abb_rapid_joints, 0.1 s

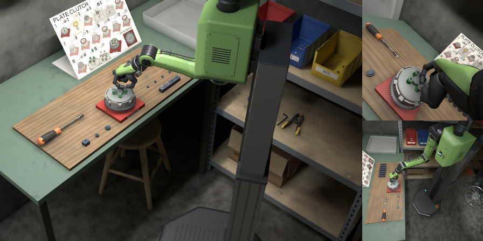R joints -5 11 106 -65 17, 458 -233 966, 0 0 -100, 97 -23 0, 0, tips 12 36 107, 25 53 108, 7 45 70, -10 42 62. Torso joints 931. Base. Camera -66 1304 2317, 13 -71 -69, -98 -21 4
MoveAbsJ [-5.2,10.6,105.8,-64.7,17.5], vmax, fine, tool0;
g_MoveTo 0.0;
Set_thumb [11.9,36.3,106.7];
Set_index [24.9,53.5,108.4];
Set_middle [6.7,44.7,69.5];
Set_ring [-10.3,41.6,62.4];
Set_torso [930.6];
Set_base [0.0,0.0,0.0];

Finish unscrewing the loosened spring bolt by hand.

MoveAbsJ [-5.3,10.6,105.7,-64.6,17.4], vmax, fine, tool0;
g_MoveTo 0.2;
Set_thumb [8.0,35.0,105.9];
Set_index [27.4,56.5,108.5];
Set_middle [6.7,44.8,68.8];
Set_ring [-10.3,41.6,61.6];
